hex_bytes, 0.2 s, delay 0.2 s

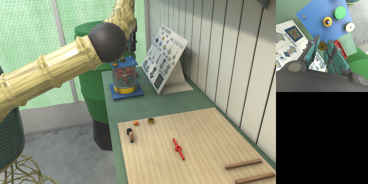R -65 336 1111, 0 100 1, -80 -1 59, 22. Base. Camera 555, -3 47 88, 100 6 0

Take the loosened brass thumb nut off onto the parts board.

95964A7D98097FCB44E28800800800
